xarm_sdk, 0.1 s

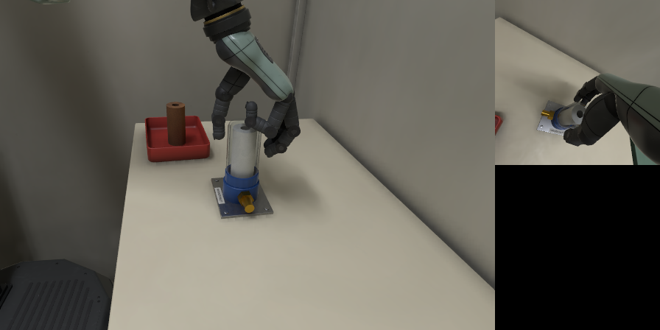R 592 -189 119, -21 3 -98, 96 -18 -21, 67, tips 19 13 149, 30 99 150, 8 100 150, -13 49 79. Camera 501 -678 346, 17 85 -49, 99 -16 7
arm.set_servo_cartesian([592.4, -189.3, 118.9, -168.0, 0.4, 79.6])
arm.set_gripper_position(497)
arm.move_thumb(19.1, 12.9, 148.8)
arm.move_index(30.3, 98.9, 150.0)
arm.move_middle(7.9, 99.7, 150.1)
arm.move_ring(-13.3, 48.6, 79.4)

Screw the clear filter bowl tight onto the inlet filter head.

arm.set_servo_cartesian([592.8, -188.3, 118.8, -168.0, -0.1, 96.1])
arm.move_thumb(19.2, 13.0, 148.8)
arm.move_index(30.3, 98.8, 150.1)
arm.move_middle(7.9, 99.6, 150.1)
arm.move_ring(-13.3, 48.6, 79.5)
